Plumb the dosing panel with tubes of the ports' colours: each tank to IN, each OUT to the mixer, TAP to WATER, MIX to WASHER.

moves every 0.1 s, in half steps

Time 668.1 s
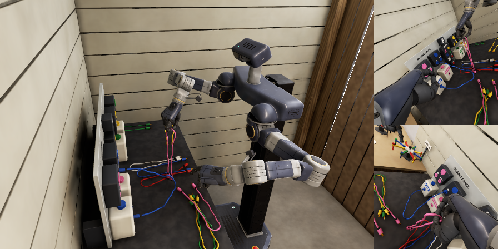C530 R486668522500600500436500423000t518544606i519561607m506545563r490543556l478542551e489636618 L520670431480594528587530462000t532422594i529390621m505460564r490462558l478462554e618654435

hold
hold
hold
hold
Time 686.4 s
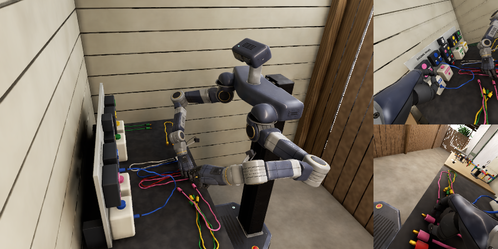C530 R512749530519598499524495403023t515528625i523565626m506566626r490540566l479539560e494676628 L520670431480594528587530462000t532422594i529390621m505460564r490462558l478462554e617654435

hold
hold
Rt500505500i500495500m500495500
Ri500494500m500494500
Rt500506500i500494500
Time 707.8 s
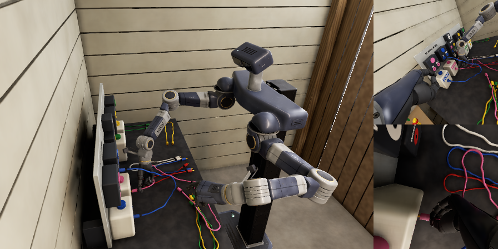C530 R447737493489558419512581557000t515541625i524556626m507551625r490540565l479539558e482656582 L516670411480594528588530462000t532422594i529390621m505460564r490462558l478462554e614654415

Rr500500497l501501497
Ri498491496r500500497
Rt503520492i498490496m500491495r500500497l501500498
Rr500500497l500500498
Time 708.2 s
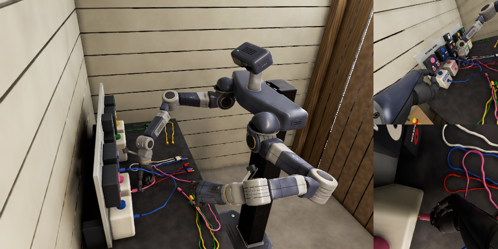C530 R447738493489558419512581557000t514542624i524556626m505550625r490540562l479540556e482656582 L516670411480594528588530462000t532422594i529390621m505460564r490462558l478462554e614654415

Rt503520492m500490495r500500497l500500498
Rt503521491i497489496l500500498
Rt503522491m500490495r500501497l500501498
Rt503522490i497488495l500501498
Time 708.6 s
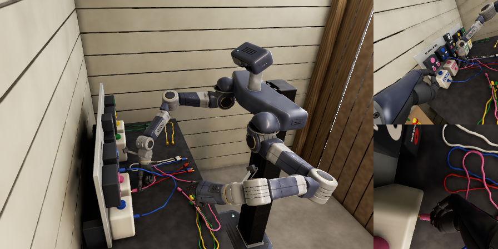C530 R447738493489558419512581557000t515542624i524556626m507549625r490540558l478540553e482656582 L516670411480594528588530462000t532422594i529390621m505460564r490462558l478462554e614654415

R498498501t503523489m500490494l500501498
R493496501t503526488i497486494m497489494r500501499
R487494500t503529486i497485494m497487493l500501499
R482494500t504533483i496483492m497486491r500501499
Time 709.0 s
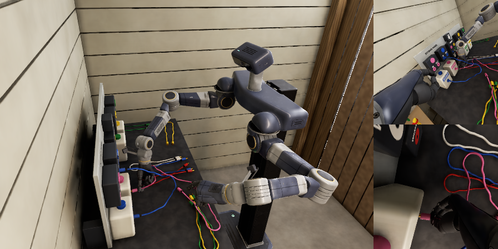C530 R447737493490559420512581558000t515543624i523555626m506549625r490541557l478541551e482656582 L517670411480594528588530462000t532422594i529390621m505460564r490462558l478462554e614654415

R480494498t505535481i496481491m498484490r500501499
R484494500498502501500t506535480m499483489r499501499
Ri498480491r499501499
hold
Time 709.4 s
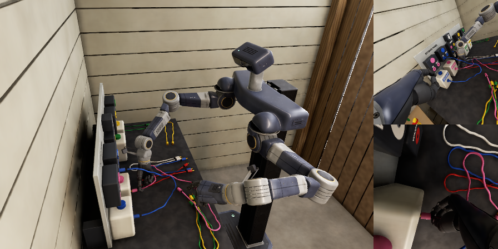C530 R447737493491559420513581558000t515546623i526556626m506549625r490542556l478542551e482657581 L517670411480594528588530462000t532422594i529390621m505460564r490462558l478462554e614654415

R483494502r500501500
Rt505532481i492481491
R477490501i492482492
R472488501
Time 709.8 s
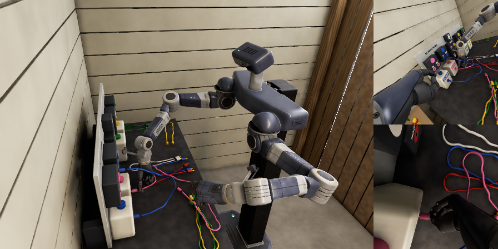C530 R447738493492559420514580558000t516546623i529555625m506548624r490543556l478542551e482657581 L517670411480594528588530462000t532422594i529390621m505460564r490462558l478462554e614654415

R466484500
R461482497
R456482498
hold
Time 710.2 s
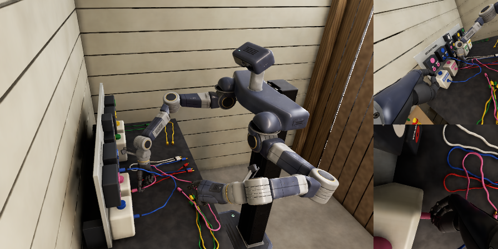C530 R447737493493560420515580559000t516547623i528556626m506547624r490543556l478542551e482658580 L517669411479594527587530462000t532422594i529390621m505460564r490462558l478462554e614654415

hold
R456482498
R453480498
R450478500
R448480500
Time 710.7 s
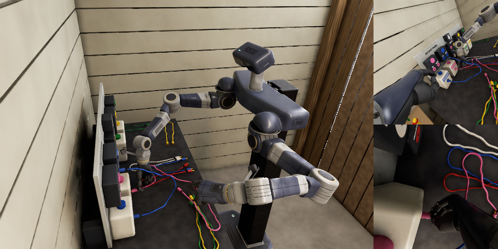C530 R447737493493560420515579559000t516547622i528556626m506547624r490543556l478542551e482658579 L517669411479594528587530462000t532422594i529390621m505460564r490462558l478462554e614654415

R448480500
hold
hold
hold
R449482502
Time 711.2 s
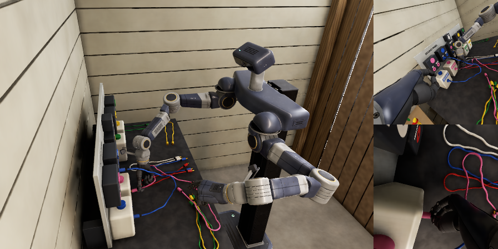C530 R446737492494560420516579559000t516548622i528557626m506547624r490543556l478542551e482658579 L517669411479594528587530462000t532422594i529390621m505460564r490462558l478462554e614654415

R449486502
hold
R449488502
hold
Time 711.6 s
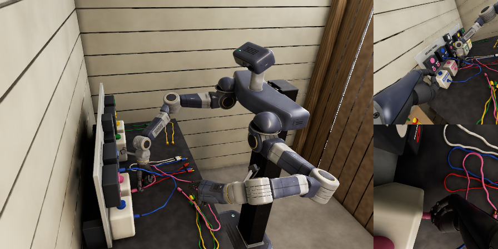C530 R446737493493560420515580559000t515548622i528557626m506547623r490543556l478542551e482659579 L518669411479594527587530462000t532422594i529390621m505460564r490462558l478462554e614654415

hold
hold
R449488502
R449490502
R449492502
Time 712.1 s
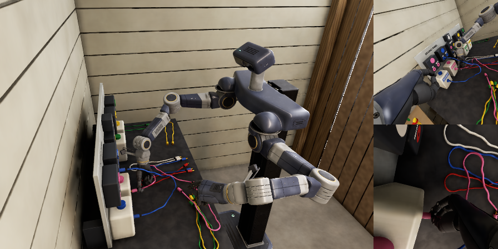C530 R446738492493560420515580558000t515548622i528557626m506547623r490543556l478542551e482659579 L518669411479594528587530462000t532422594i529390621m505460564r490462558l478462554e614654415

R449496499
hold
R452494502
hold
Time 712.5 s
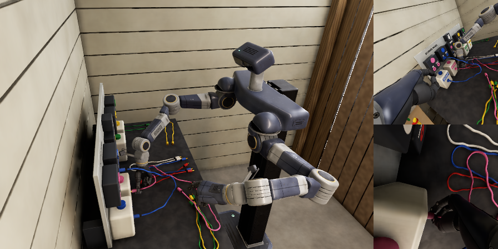C530 R445739491492559420514580558000t515548622i530556626m505546623r490543556l478542551e482660578 L517669411480594528587530462000t532422594i529390621m505460564r490462558l478462554e614654415

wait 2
R461492510
hold
R468492509498502504500
R475494508
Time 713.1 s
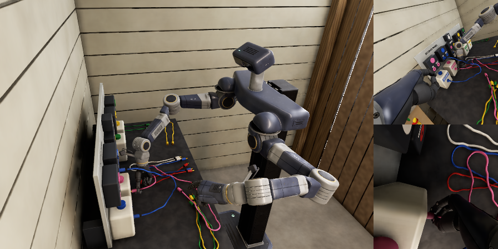C530 R445739491492559420514581558000t515548622i530556626m505546623r490543556l478542551e482660578 L517669411479594528587530462000t532422594i529390621m505460564r490462558l478462554e614654415

R482494507500502503500
R492496507501500502500e499490496
R498496504500500500500
R504496505t504529483i490482492m499487492
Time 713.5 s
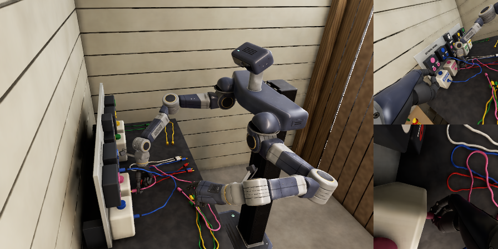C530 R445739491492559420515580558000t516548622i530555626m505546623r490543556l478542551e482659578 L516670411480594528588530462000t532422594i529390621m505460564r490462558l478462554e614654415

Rt503519490i491487494m500494496r500499502l500499501
Rt500499499i493497498m501507501r500498506l501499503
Rt499484502i494507500m501516502r500498505l501497506
Rt497481503i497508500m500518503r500498508l501498507
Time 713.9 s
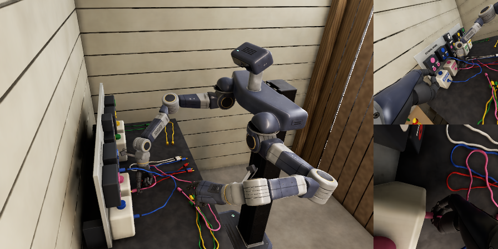C530 R446739491492559420514580558000t517546622i525557625m507550623r490541561l478540554e482658579 L516670411480594528588530462000t532422594i529390621m505460564r490462558l478462554e614654415

Rt497481503i499508500m500515503r500499506
Rt499492501m499505501
Rt500498500i500501500l500500501
R504498502t501501500i500499500
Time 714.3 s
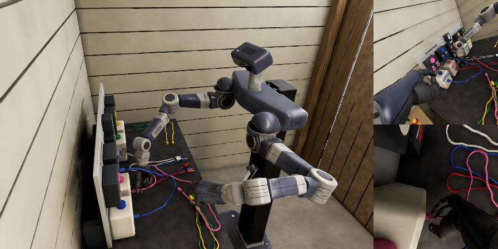C530 R445738492492559420514580558021t515529625i524565625m506564626r490540566l479539559e482658579 L516670411480594528588530462000t532422594i529390621m505460564r490462558l478462554e614654415

R505498503
R507496508t500501500
R508494512500500503500
R509492516498502504500
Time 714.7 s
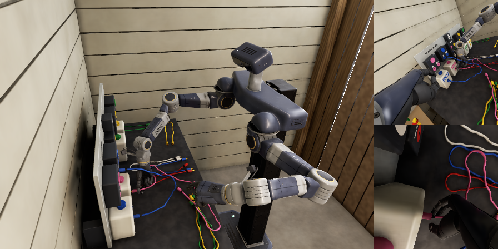C530 R446738492492559420514580558019t515530625i524563625m506564626r490540566l478539559e482657581 L516670411480594528588530462000t532422594i529390621m505460564r490462558l478462554e614654415

R507492515498502504500
R506494510
hold
R503500503
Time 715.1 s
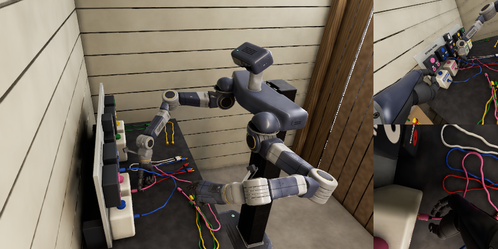C530 R447737494490558419513581557019t515530625i524563625m506564626r490540566l478539559e482656583 L516670411480594528588530462000t532422594i529390621m505460564r490462558l478462554e614654415

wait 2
R501498502
R500500500t500505500i500497500m500495500
Rt500506500i500496500
Ri500496500m500494500
